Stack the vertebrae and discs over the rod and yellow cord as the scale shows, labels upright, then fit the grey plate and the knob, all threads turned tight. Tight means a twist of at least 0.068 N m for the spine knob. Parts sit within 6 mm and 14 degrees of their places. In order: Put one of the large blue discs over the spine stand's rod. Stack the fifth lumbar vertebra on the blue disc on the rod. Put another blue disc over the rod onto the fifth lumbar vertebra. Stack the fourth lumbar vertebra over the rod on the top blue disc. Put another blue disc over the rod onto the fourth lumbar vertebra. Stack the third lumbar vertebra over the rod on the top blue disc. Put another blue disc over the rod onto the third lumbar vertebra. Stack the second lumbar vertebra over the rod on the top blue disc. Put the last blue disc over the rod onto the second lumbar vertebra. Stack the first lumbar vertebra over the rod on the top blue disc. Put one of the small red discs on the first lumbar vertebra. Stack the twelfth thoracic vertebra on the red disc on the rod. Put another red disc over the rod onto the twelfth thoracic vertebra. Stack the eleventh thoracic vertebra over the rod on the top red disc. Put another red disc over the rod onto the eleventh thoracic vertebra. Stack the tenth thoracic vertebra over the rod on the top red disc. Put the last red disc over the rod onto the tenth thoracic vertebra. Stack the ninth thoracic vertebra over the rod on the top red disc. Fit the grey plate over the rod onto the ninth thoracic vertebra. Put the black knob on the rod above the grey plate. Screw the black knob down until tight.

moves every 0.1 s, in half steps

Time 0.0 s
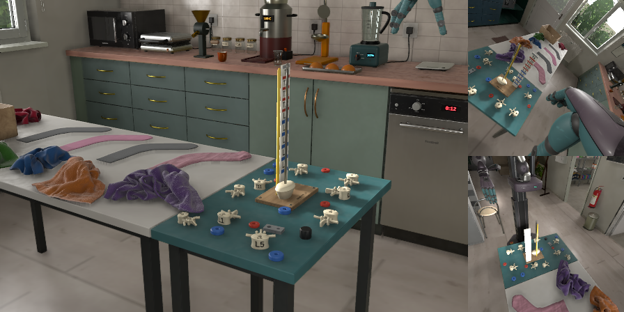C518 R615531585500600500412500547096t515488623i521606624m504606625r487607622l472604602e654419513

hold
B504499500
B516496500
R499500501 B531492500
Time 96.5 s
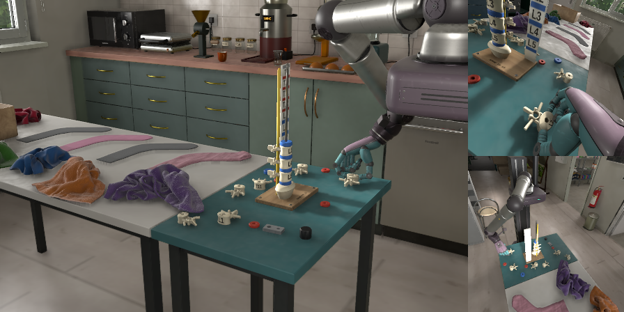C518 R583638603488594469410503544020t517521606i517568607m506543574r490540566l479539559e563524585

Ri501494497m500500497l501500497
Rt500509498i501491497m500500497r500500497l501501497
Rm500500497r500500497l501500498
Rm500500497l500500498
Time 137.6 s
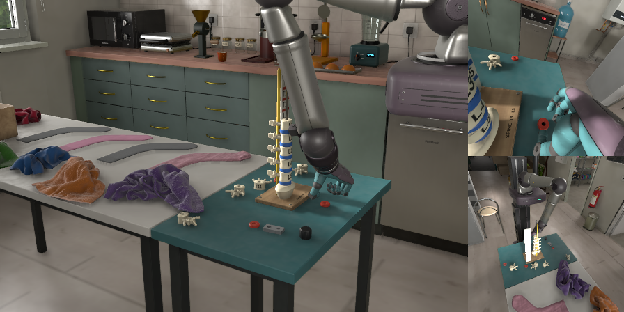C518 R557634563480594528581500558022t516521607i517573608m507544574r490540566l479539559e521502527

R513546507499500499500t501505500i501495500
R509540506
R506530503i500495500
R503518500t500502500i500495500
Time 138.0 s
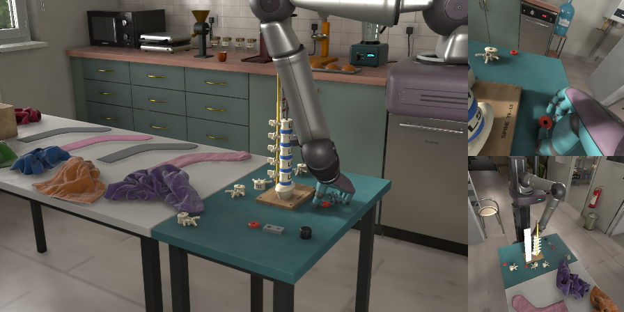C518 R558640564481594527581500558015t517526607i517567608m507544574r490540566l479539559e521509528

Ri500495500
Rt500502500i501495500
Rt500499500i500499500
Rt499501499i500498499r500500499
R501500501t500503498i501496497m500500497r500500497l500500498
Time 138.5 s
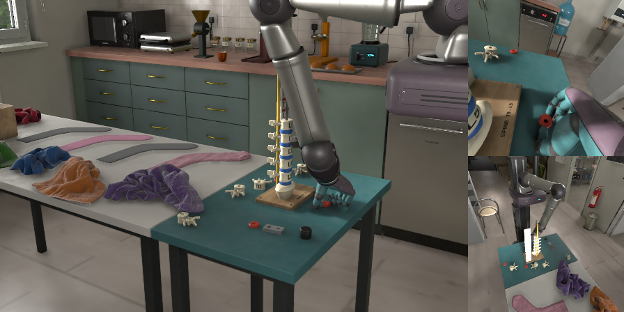C518 R558641563481594527581500558013t518526607i518564608m507544574r490540566l479539559e521510528

Rt500505498i501495497
Rm500500497r500500497l501500497
Rt500503499i501495499m500500497r500500497
Rt499501500i500496500m500500497l501501498
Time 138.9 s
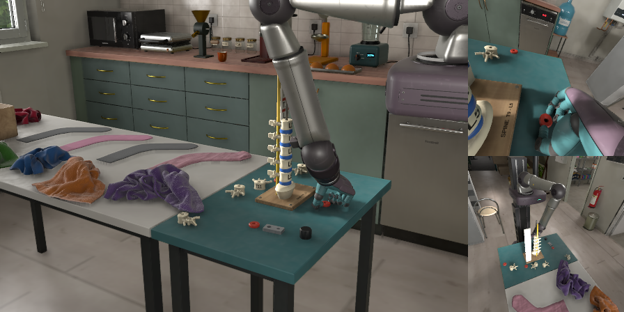C518 R558641564481594527581500558011t518528606i518564607m507544570r491540562l479539556e521510528

Rm500500497r500500497l500500498
Rm500500497r499501498l500500498
R500498500i501496498l500501499
R500494500
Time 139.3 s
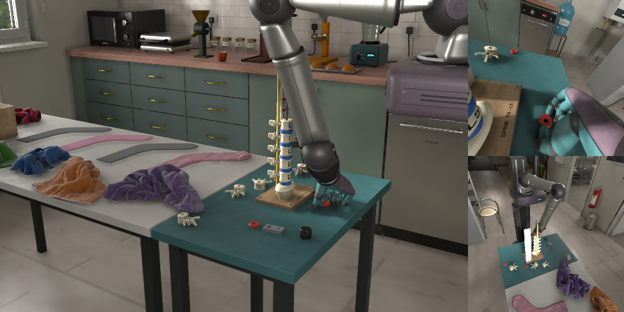C518 R558641564481594527581500558011t517528607i517564608m507544567r490541560l479540554e521510528

R500484500
R501468501e500470489
R499438501e504438490
R494402500
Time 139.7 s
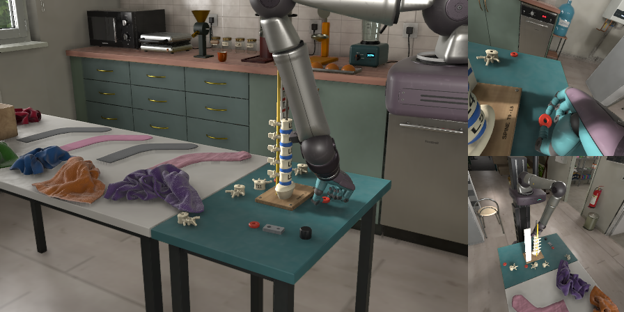C518 R558636564481594527581500558011t517527607i518564608m507544566r490541559l479541554e521505527

R489372500500502500500
R486358500
R484354502501502499500t500502498
R484356502t500503498i500495498r500501499l500500499
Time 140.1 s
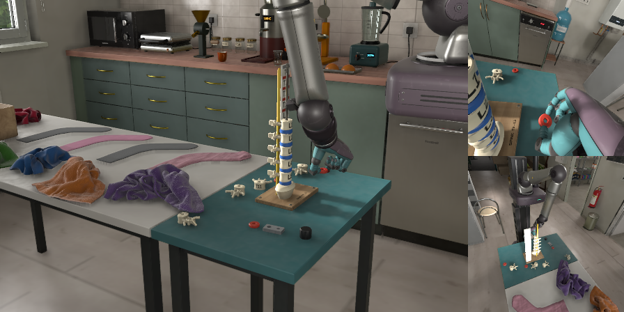C518 R555614564481594527582500558011t517527607i518564608m507544566r490541559l479541554e527481527

R484356502i501495498m500501498r500501498l500500498
R484358502t500504498i501494497
R485358504i501493497m500501498r500501498l500501498
R482358507t500505498m500500498r500501498
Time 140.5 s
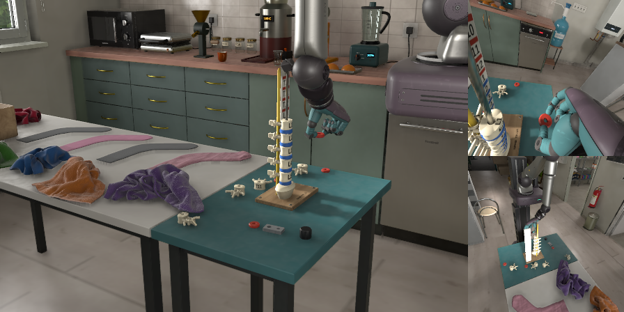C518 R552591564481594528582499557011t518528607i518564608m507545564r490542557l478541552e542456528

R478358512
R472358515m500500499
R462360519
R452364523
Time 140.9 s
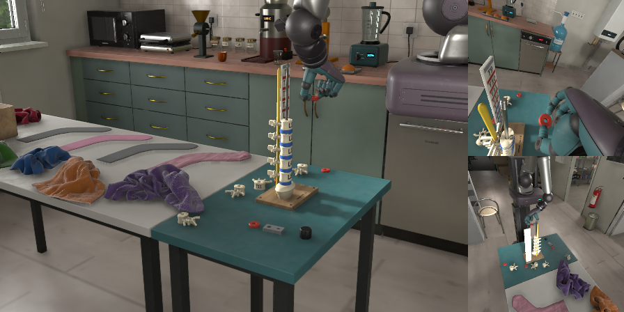C518 R547568566481594528582499558011t518528607i518564608m507545563r490543556l478542551e564438526

R445374528
R437390531499500501500
R440418531
R448450525
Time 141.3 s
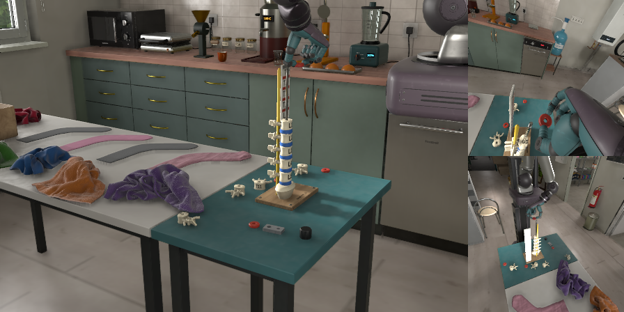C518 R538549571481594528582500557011t518528607i518564608m507545563r490543556l478542551e577432523

R465480516t500502498i501495497
R479500510t500501499i501496498m500500501r500500501
R492508506m500500502l501499501
Rt499501499m500500503r500499502l501499502
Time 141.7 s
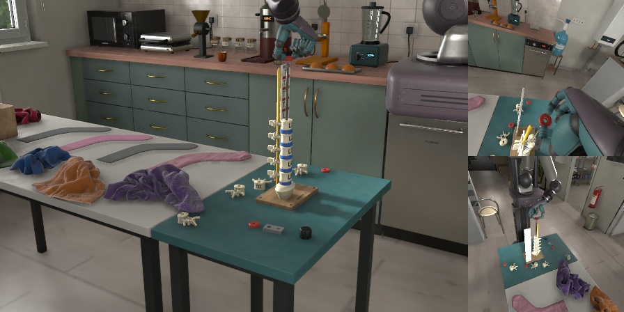C518 R533547573481594527582500557012t518528607i518564608m507545564r490543557l478542551e575432524

Rr500499502
hold
hold
R501500499
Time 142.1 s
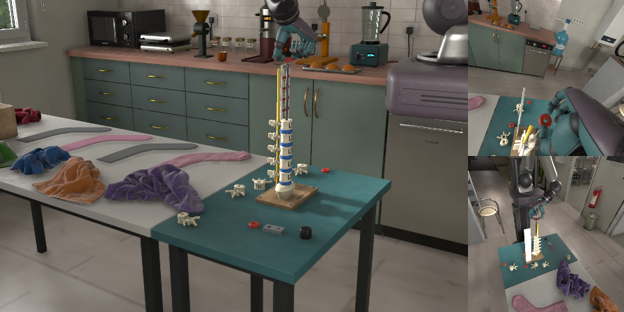C518 R533548573481594528582500558012t518528607i518564608m507545566r490542559l479541553e575433524

R501502496
R501508496
R503512497
R503516500
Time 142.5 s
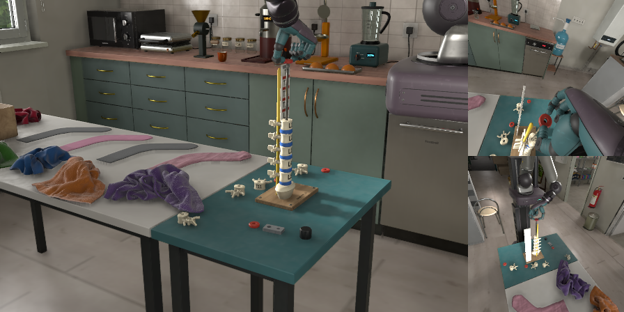C518 R532549572481594528582500558012t518528607i518564608m507545566r490542559l479541553e574433525

R503520500
R503534500
R503550500
R504572501
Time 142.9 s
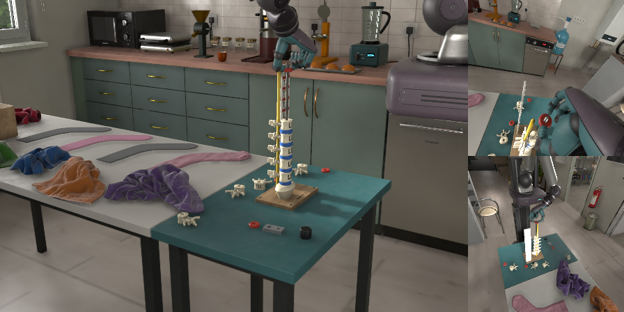C518 R532556572481594528582500558012t518528607i518564608m507545566r490542559l479541553e570435526

R503592500e425546517
R504610501e410560518
R503618500
R503604500m500499501
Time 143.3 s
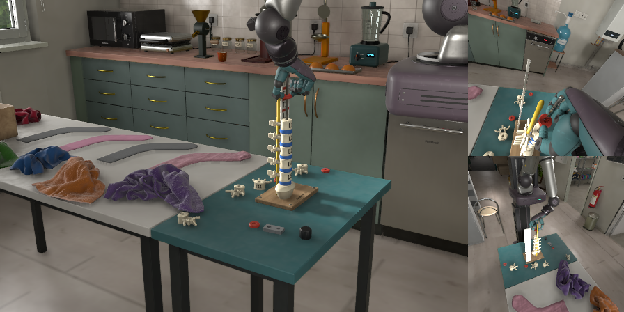C518 R532573573481594528582500557012t518528607i518564608m507545566r490542559l479541553e556444529

R503582500t500502499i501495498m500499500
R504554499t500503499i501494498m500500499r500501499l500500499
R506536500t500501499i500496499
R503524500
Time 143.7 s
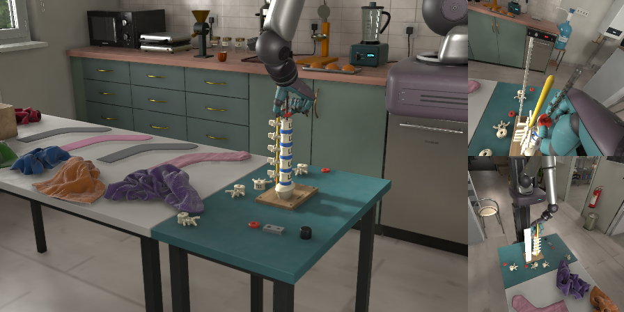C518 R533583572481594528582500558011t518528607i518564608m507544565r490542558l478541552e548452531

R501516501m500500501r500500501l500500501
R501510501r500499501
R501506501
R503504500
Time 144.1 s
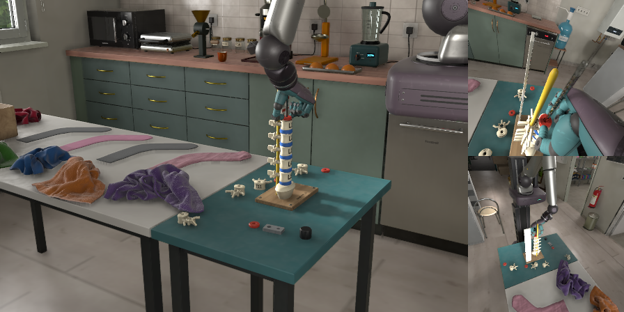C518 R533585572481594527582500557012t518528607i518564608m507544566r490542559l478541553e546453532

hold
hold
hold
R503498500i501498499
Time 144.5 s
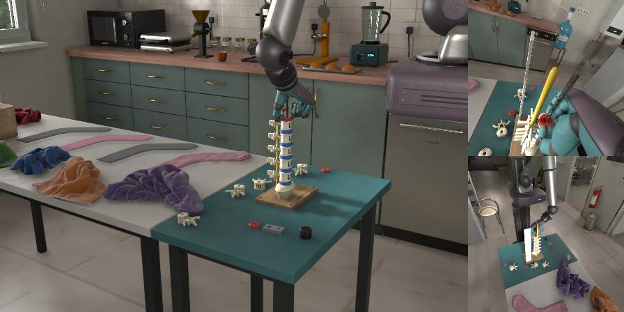C518 R533585572481594527582500558012t518528607i518564608m507544566r490542559l478541553e546454532

Rt499500500i500499500
Rt500498500i500502500
Rt499495500i499504500
Rt499492500i499509499m500500502r500500502l500500501
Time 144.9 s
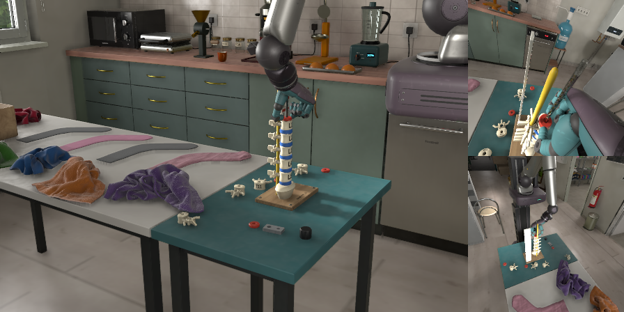C518 R533585572481594527582500558016t517524607i517567608m507544566r490542559l478541554e546454532

Rt499494500m500499505r500498503l501498503
Rt500498500m500500505r500498504
Ri500501500m500500505r500498503l501499504
Rr500500502l500500503
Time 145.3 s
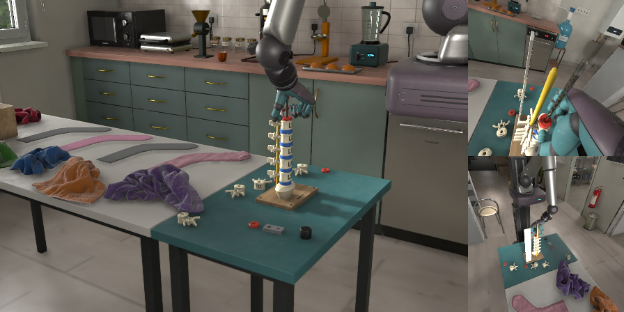C518 R533585572481594527582500558023t517521607i517573608m507544572r490539563l479539557e546454532

R501498501m500500502r500500502l500500502
R506496497499496499500t500498500i500502500l500500502
R511494491497490497500t499498500m500500501r500500502
R521494490493474496500
R530494490486454495500r500501501
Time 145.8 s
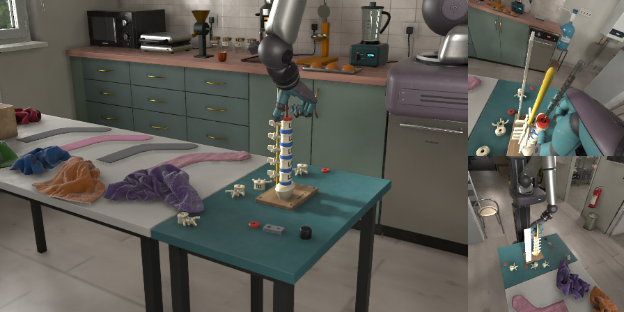C518 R534584571481595525579500562025t516519607i517575608m507544574r490540566l479539560e547452531

R535496495480436489500
R537500502479426485500
R538504509480422483500
R537510514481420485500
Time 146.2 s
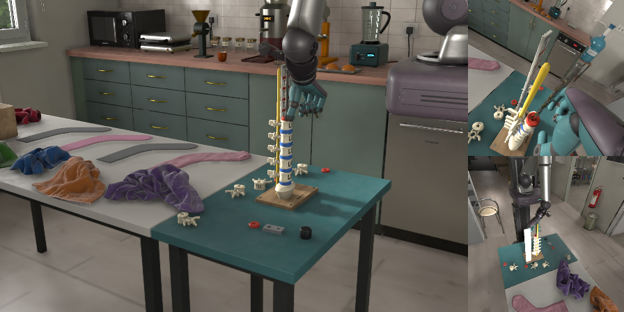C518 R538584571481598509554503584026t516519607i517575608m507544574r490540566l479539560e552448532

R538514518483422483500
R536518521486426483500
R534522528488428483500
R534528533490428485500
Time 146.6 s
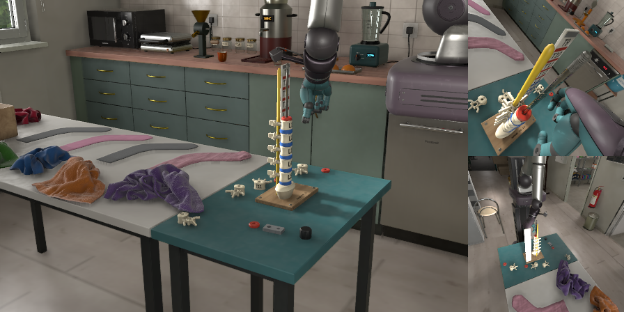C518 R545587574492599492509509599026t516519607i517575608m507544574r490540566l479539560e556447538

R533536541493428487500
R535542548494430489500
R533550557494432492500
R532558565496436496500
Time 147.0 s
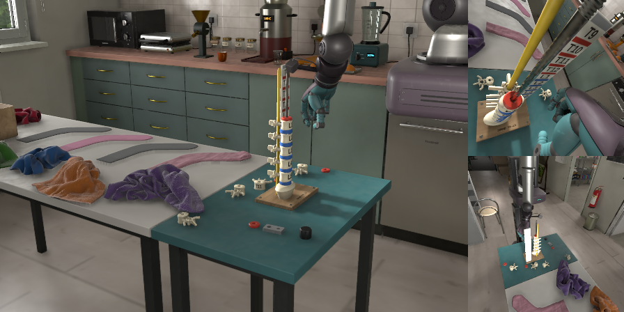C518 R551594581504599487471514595026t516519607i517575608m507544574r490540566l479539560e563452555

R528566575494442500500
R527574582494450506500
R523578589493458513500
R517580592492466517500
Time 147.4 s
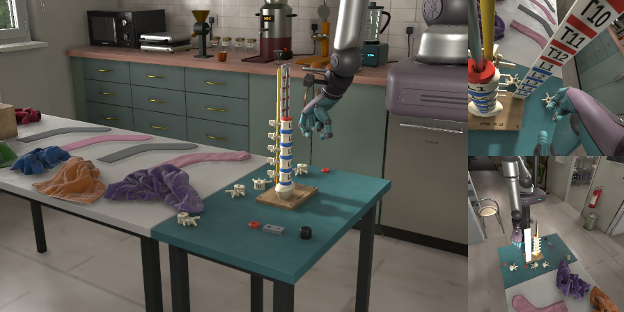C518 R555604592507599485446516583026t516519607i517575608m507544574r490540566l479539560e579463577

R510580596492474520500
R501578596490480524500
R497576595491486527500
R492570592493488530500
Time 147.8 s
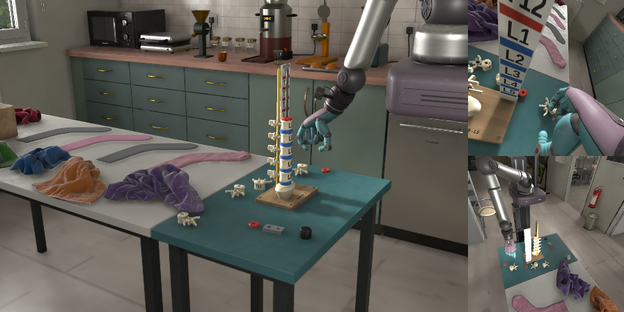C518 R555619609497598479432514572026t516519607i517575608m507544574r490540566l479539560e607483592

R487562588495492528500
R483554581496492530500
R484542568498494525500
R489530551497496520500
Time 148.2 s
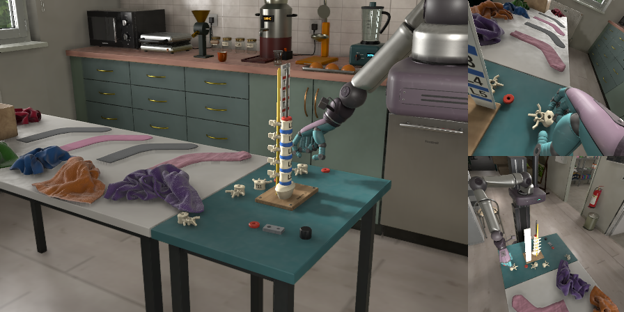C518 R552629622484595475426505567026t516519607i517575608m507544574r490540566l479539560e637515592

R492516531499496513500
R495508514
hold
hold
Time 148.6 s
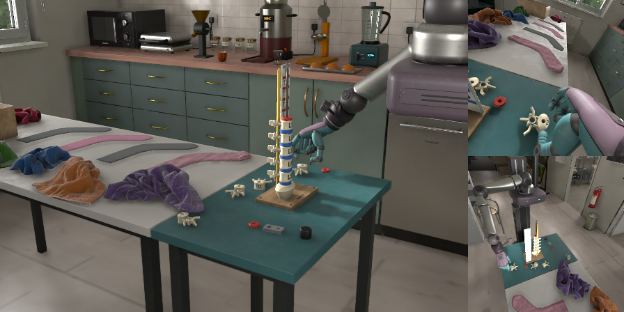C518 R551631626479594474425502566026t516519607i517575608m507544574r490540566l479539560e643527588

hold
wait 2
R499498496
R497498494
hold
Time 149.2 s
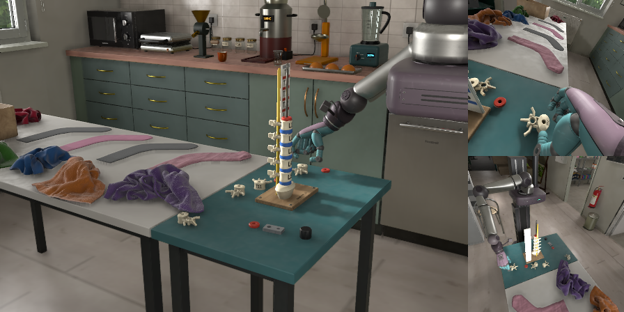C518 R551631626479594474425501566026t516519607i517575608m507544574r490540566l479539560e643527588

hold
hold
R497508500
R496520501
R496530501
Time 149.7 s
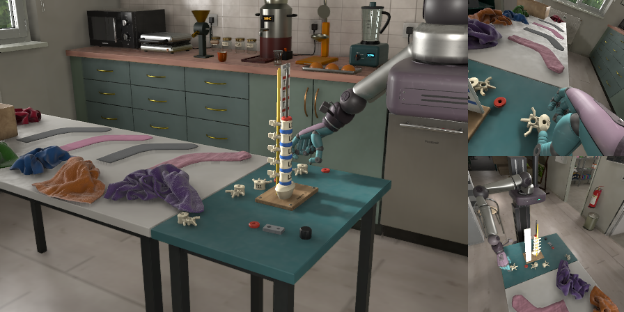C518 R550632626479594474425501566026t516519607i517575608m507544574r490540566l479539560e642528588

R496534501501500501500t501505500i500495500
R497528500
R499520499i501495500
R501512499i501495500
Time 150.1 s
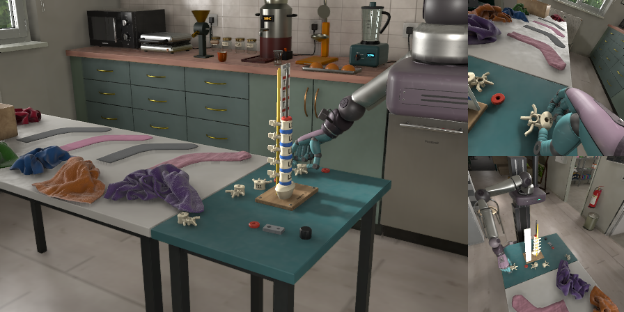C518 R550637627478594474425501566019t517523607i517570608m507544574r490540566l479539560e642534587

Ri501495500
Rt500498500i500499500
R500502497t500501499i500498499m500500499r500500499l500500499
Rt500506498i500496498m500500497r500500497l500500497
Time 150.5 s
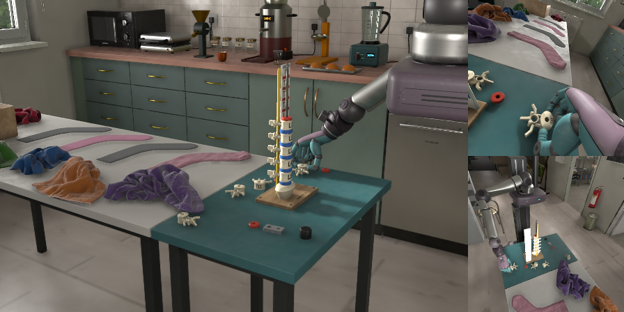C518 R550638627478594475425500566019t517522606i517568607m507544574r490540566l479539560e642535587

Rt500508497i501493497l501500497
Rt500507498m500500497r500500497
Rt500508498i501491497m500500497r500500497l501501497
Rm500500497
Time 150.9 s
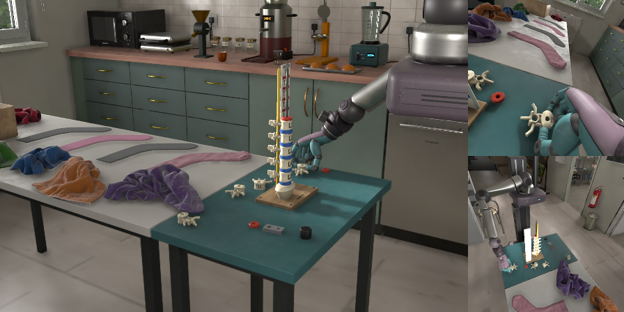C518 R550638627478594475425500566016t517525606i517568607m507544570r490540562l479540556e641535587

Rm500500497r500500497
Rm500500497r500500497l500500498
hold
R501498499m500500497r499501497l500500498
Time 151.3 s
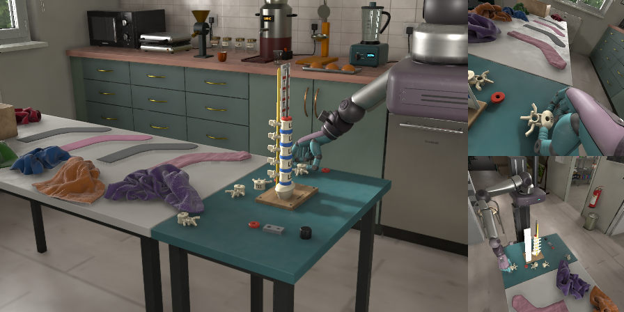C518 R550638627478594475425500566016t517525606i517568607m507544566r491540559l479540553e641535587

R501494499
R500486497m500500497l500501498
R500472497500502500500
R503450494500510500500m500501498r500501499l500501499
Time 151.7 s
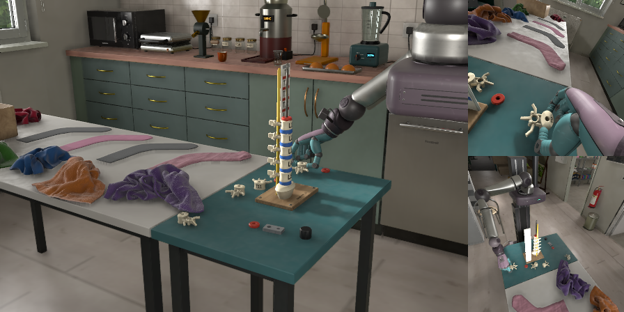C518 R550636627478594475425501567016t517525607i517568607m507544563r490541557l478541551e642533588

R507424490501520499500
R511404486501530499500
R515396481501538499500r500502499
R517394477499546499500
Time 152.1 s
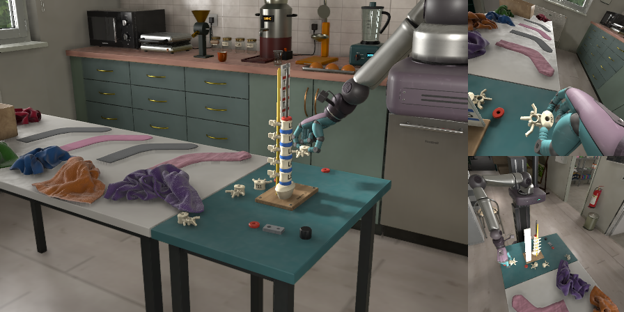C518 R551621624475594479438501578017t517525607i517568608m507545562r490543556l478541551e636508592

R521392476500552497500
R524390473500558497500
R526386470500562497500
R525384466500564497500
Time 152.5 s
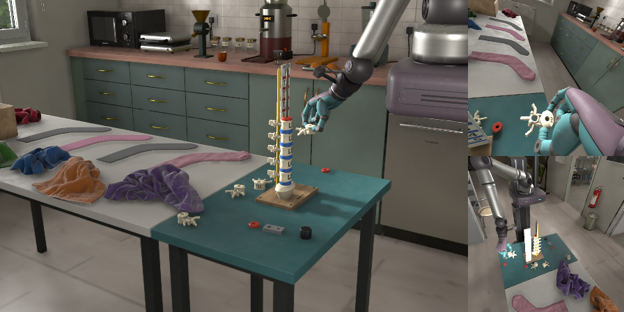C518 R554606621471595486462502592017t517525607i517568608m507545562r490543556l478541551e616477589

R525384460500566497500e395356418
R522384454500566497500e398368404
R519386452500566497500e405376388
R516390449500564497500e406388376
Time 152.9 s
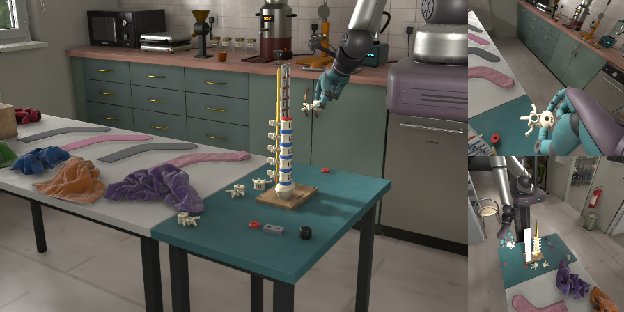C518 R558587615469595498499501600017t517525607i517568608m507545562r490543556l478541551e600454575

R510396446499560499500
R503402445500554500500
R498410445500550500500
R491416444500544500500
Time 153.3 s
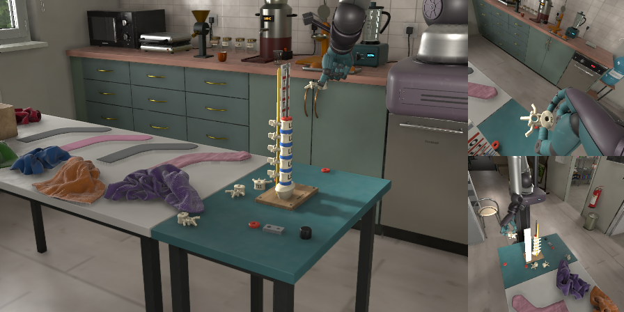C518 R559568607471595510535500594017t517525607i517568608m507545562r490543556l478541551e587439553

R485422441499540501500
R476426435499536501500
R466428428499534501500
R452432420499532501500
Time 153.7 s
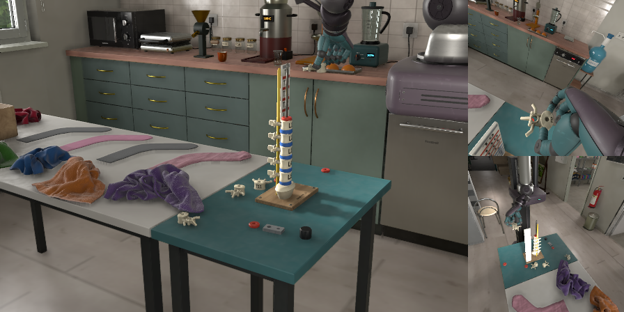C518 R556555597473595518554500584017t517525607i517568608m507545562r490543556l478541551e586431534

R439434413499528501500
R424442406499524501500
R409454404499520501500
R404468410499516501500
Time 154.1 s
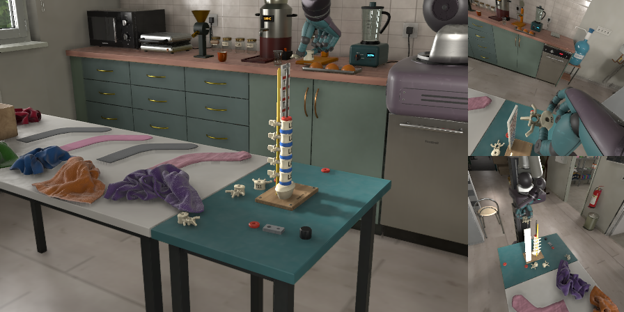C518 R546547584474594522565500576017t517525607i517568608m507545562r490543556l478541551e589428525

R407484421499510499500
R427496440499506499500
R453502463
R477504481
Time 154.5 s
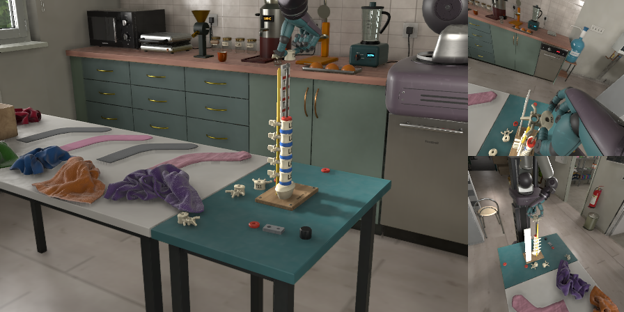C518 R533545573476594523569500572017t517525607i517568608m507545562r490543556l478541551e583430525

hold
R499502499
hold
hold
hold
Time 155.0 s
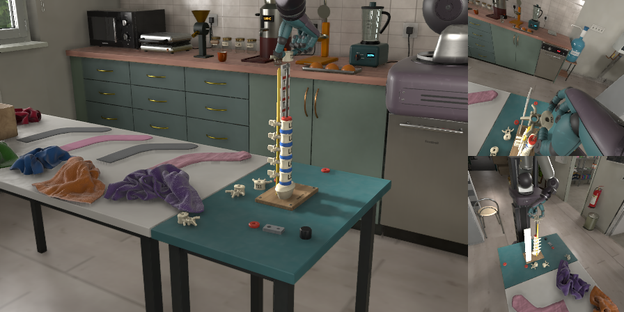C518 R532545573476594523569500572017t517525607i517568608m507545562r490543556l478541551e582430526

hold
hold
R504498501
R506500503
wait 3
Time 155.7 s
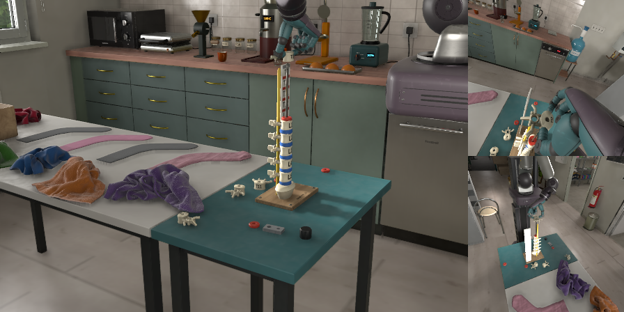C518 R532546573476594523569500572017t517525607i517568608m507545562r490543556l478541551e582430526

R501500499500506500500
R500502497500512500500
R500508497
R500512500
